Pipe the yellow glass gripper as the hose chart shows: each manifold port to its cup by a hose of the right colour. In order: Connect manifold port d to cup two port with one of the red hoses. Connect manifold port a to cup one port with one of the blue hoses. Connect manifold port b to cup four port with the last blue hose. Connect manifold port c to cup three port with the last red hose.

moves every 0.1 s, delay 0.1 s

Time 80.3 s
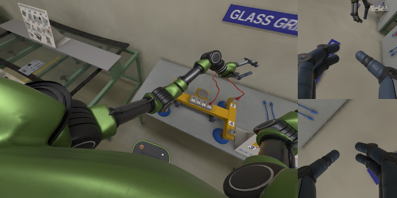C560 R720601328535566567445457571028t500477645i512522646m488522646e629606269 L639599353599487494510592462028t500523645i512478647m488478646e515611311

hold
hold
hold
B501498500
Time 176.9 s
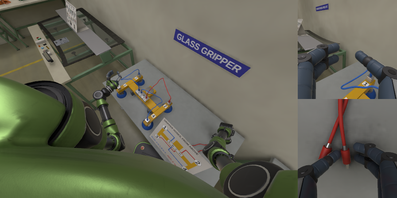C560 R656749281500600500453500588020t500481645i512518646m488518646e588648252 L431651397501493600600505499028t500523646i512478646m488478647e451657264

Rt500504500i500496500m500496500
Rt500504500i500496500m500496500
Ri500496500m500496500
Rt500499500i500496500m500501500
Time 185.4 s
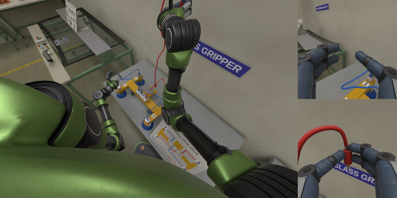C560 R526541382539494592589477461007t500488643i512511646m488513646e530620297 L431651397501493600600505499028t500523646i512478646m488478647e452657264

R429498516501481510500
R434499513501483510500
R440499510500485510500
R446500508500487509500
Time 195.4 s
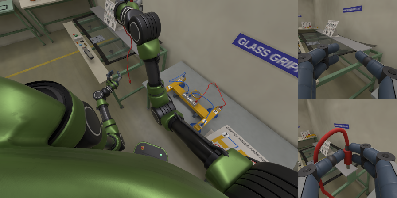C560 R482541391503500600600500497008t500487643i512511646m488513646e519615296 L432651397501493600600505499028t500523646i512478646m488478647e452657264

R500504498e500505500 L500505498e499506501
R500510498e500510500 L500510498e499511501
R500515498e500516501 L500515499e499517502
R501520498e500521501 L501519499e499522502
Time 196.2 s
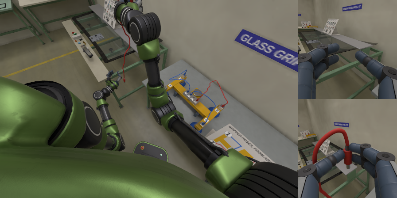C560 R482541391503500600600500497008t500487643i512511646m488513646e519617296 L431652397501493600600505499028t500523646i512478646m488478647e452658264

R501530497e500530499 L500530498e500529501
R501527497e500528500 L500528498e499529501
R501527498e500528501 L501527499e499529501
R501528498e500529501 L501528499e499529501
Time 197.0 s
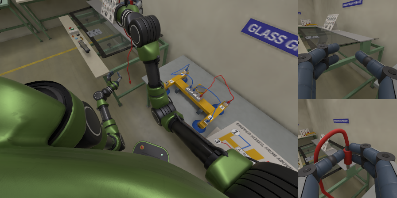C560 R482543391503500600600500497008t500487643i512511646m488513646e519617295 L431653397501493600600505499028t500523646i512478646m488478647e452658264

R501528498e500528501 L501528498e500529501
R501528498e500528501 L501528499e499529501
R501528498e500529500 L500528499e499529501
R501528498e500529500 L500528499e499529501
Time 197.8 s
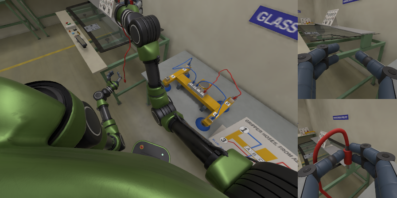C560 R482542391503500600600500497008t500487643i512511646m488513646e520617295 L431653397501493600600505499028t500523646i512478646m488478647e452658264

R501527498e500528501 L501527499e499529501
R501528498e500528501 L501528499e499529501
R501527498e500528501 L501528499e499529501
R501528498e500529500 L500528499e499529501
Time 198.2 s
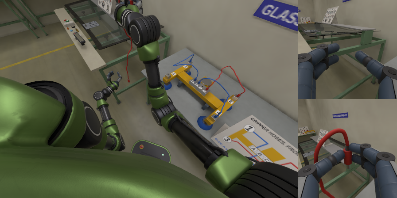C560 R482542391503500600600500497008t500487643i512511646m488513646e519617296 L431653397501493600600505499028t500523646i512478646m488478647e452658264

R501527498e500528501 L500527499e499529501
R501528498e500528501 L500527499e499529501
R501527498e500528501 L501527499e500529501
R501528498e500529500 L501528498e500529501
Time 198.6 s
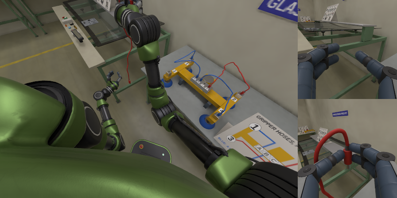C560 R482542391503500600600500497008t500487643i512511646m488513646e519617296 L431653397501493600600505499028t500523646i512478646m488478647e452658264

R501528498e500529500 L501528498e500529501
R501528498e500528501 L501527498e500529501
R501526499e499527501 L500526499e499529501
R501523499e499525503 L500523499e499529501
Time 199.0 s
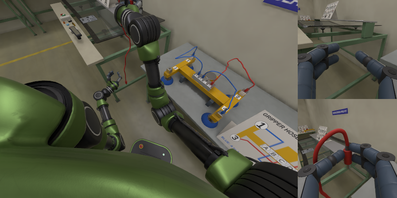C560 R482542391503500600600500497008t500487643i512511646m488513646e519617296 L431653397501493600600505499028t500523646i512478646m488478647e452658264

R501518499e499521503 L500519499e499526501
R501513498e499515502 L501513499e499519501
R500508498 L501507499e500511501
hold
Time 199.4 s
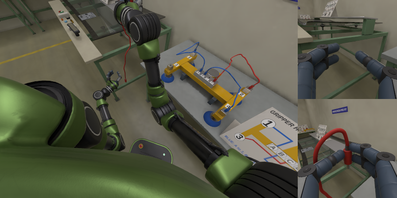C560 R482541391503500600600500497008t500487643i512511646m488513646e519615296 L431651397501494600600504499028t500523646i512478646m488478647e452657264

hold
R501500498
hold
hold
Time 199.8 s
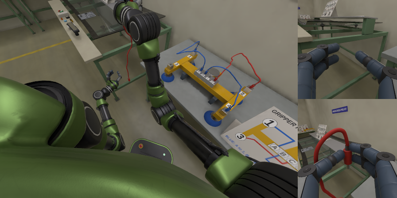C560 R482541391503500600600500497008t500487643i512511646m488513646e519615296 L431651397501493600600505499028t500523646i512478646m488478647e452657264

hold
R501509498
R501519498
R501531498
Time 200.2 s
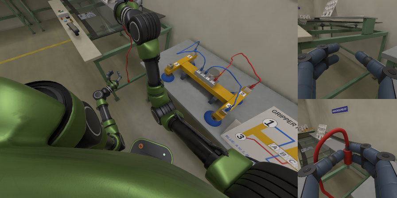C560 R482542391503500600600500497008t500487643i512511646m488513646e520616295 L431651397501493600600505499028t500523646i512478646m488478647e452657264

R501538497
R502547497
R502553497
R506557500
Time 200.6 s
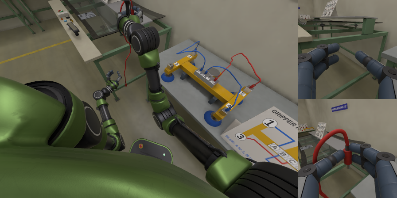C560 R482554391503500600600500497008t500487643i512511646m488513646e523625289 L431651397501493600600505499028t500523646i512478646m488478647e452657264

R511557504
R521551512
R531542519
R542530528
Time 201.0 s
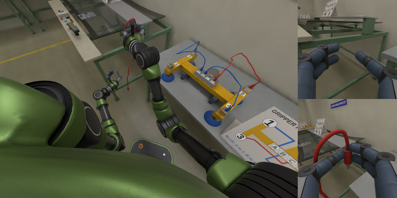C560 R487572394503500600600500497008t500487643i512511646m488513646e530634283 L431651397501493600600505499028t500523646i512478646m488478647e452657264

R551521535
R557513539
R560510541
R561508542
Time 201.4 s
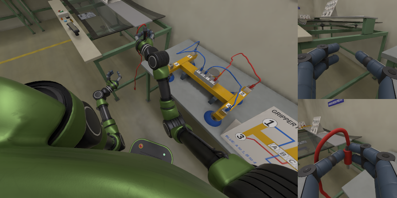C560 R500578404503500600600500497008t500487643i512511646m488513646e539634286 L431651397501493600600505499028t500523646i512478646m488478647e452657264

R562508542
R562508543
R561508542
R559507541
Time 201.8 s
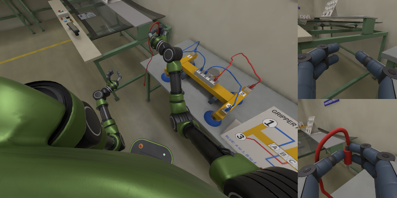C560 R519581418503500600600500497008t500487643i512511646m488513646e548630293 L431651397501493600600505499028t500523646i512478646m488478647e452657264

R556507538 L502500499
R552506535 L510503499499501501500
R547506531 L520506500497502501500
R540505527 L534510502495503502500
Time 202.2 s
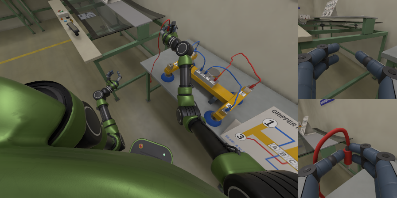C560 R535583430503500600600500497008t500487643i512511646m488513646e555625299 L432652397502494600600505499028t500523646i512478646m488478647e452657263

R535504522 L545513506493503502500
R528503518 L557516512491504503500
R522502513 L566518516490505505500
R514501508 L574520516488507506500
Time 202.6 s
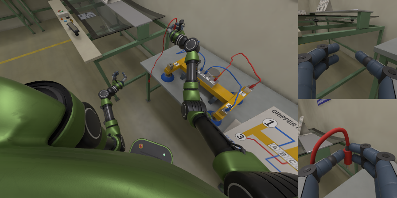C560 R546585437503500600600500497008t500487643i512511646m488513646e560620302 L446656400505502600600507495028t500523646i512478646m488478647e452657263

L578522511487507508500
R503499500 L579524497486508509500
L575525482487508510500
L565524466488507511500
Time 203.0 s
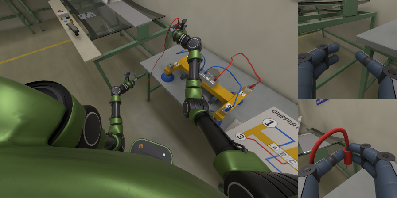C560 R548585439503500600600500497008t500487643i512511646m488513646e561619303 L470664403511516598598514486028t500523646i512478646m488478647e452657263

L553523457490507511500
L540522457492506510500
L530521465494505509500
L522518479496504507500
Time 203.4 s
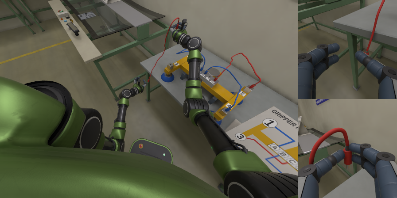C560 R548585439503500600600500497008t500487643i512511646m488513646e560619303 L486671391515528595595523478028t500523646i512478646m488478647e451657255

L515515492497503505500
L509510499498502503500
hold
hold
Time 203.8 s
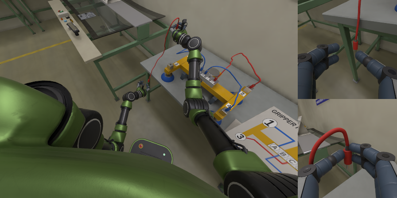C560 R548585439503500600600500497008t500487643i512511646m488513646e560619303 L491676388516532593593527475028t500523646i512478646m488478647e451657255

hold
hold
hold
hold
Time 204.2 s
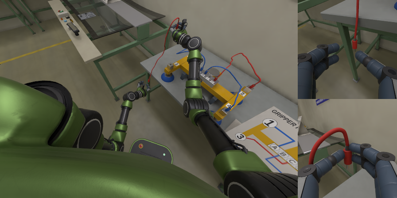C560 R548585439503500600600500497008t500487643i512511646m488513646e560619303 L491677388516532593593528474028t500523646i512478646m488478647e451657255

R500499500
R499499500
hold
hold
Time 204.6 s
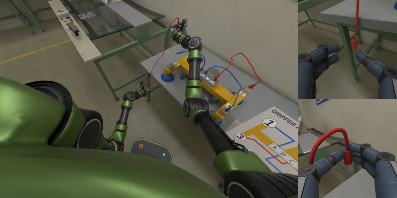C560 R548585439503500600600500497008t500487643i512511646m488513646e560619303 L491677388516532593593528474028t500523646i512478646m488478647e451657255

hold
L503506506501503497500
L506512514501506494500
L509519522502508489500
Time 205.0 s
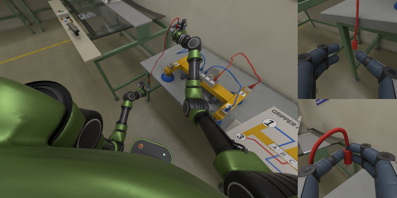C560 R548585439503500600600500497008t500487643i512511646m488513646e560619303 L492677389518532593593527473028t500523646i512478646m488478647e451657257

L511522526503509486500
L510521524504507486500
L508517520504505488500
L505510512
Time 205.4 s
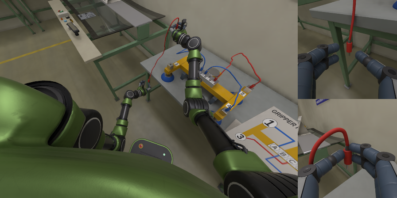C560 R548585439503500600600500497008t500487643i512511646m488513646e560619303 L495684396530526592593515466028t500523646i512478646m488478647e453657266

hold
hold
L500500500
hold
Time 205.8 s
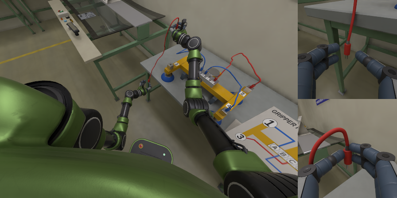C560 R548585439503500600600500497008t500487643i512511646m488513646e560619303 L496686399532522592593511464028t500523646i512478646m488478647e453657269

hold
L503502506501500499500
L506505513
L509508521502500499500
L509508524
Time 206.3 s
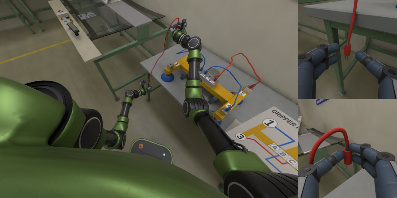C560 R548585439503500600600500497008t500487643i512511646m488513646e560619303 L497687401533522592593511465028t500523646i512478646m488478647e453656273

L508507522501500499500
L507504518
L505502512
L503500506
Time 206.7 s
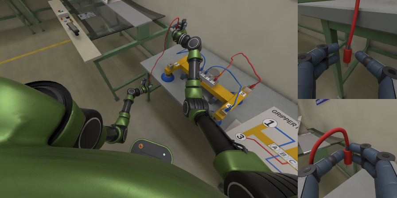C560 R548585439503500600600500497008t500487643i512511646m488513646e560619303 L499689408533520592593510465028t500523646i512478646m488478647e454655280

hold
Lt500495500i500504500m500505500
Lt500494500i500505500
Lm500505500
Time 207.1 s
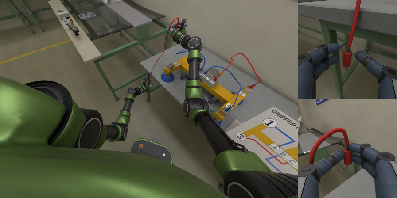C560 R548585439503500600600500497008t500487643i512511646m488513646e560619303 L500689409533520592593510465025t500521646i512479646m488479647e454655281

Lt500494500i500505500m500506500
Lt500494500i500505500m500505500
Lt500494500i500505500m500506500
Lt500499499i500505500m500501499
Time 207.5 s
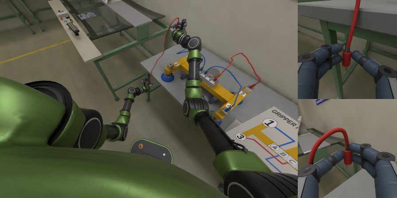C560 R548585439503500600600500497008t500487643i512511646m488513646e560619303 L500689409533520592593510465013t500514646i512485647m488484647e454655281

Li500505500
Li500505500
Lt500491497i500503498m500507498
Lt500479491i500511494m500516494
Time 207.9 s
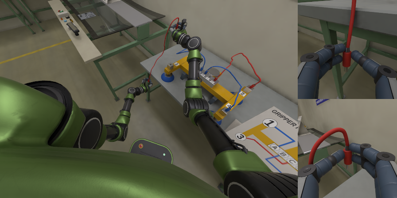C560 R548585439503500600600500497008t500487643i512511646m488513646e560619303 L500689409533520592593510465011t500515645i512489647m488485646e454655281

Lt500470483i500521488m500524489
Lt500469482i500524488m500526488
Li500523488
hold
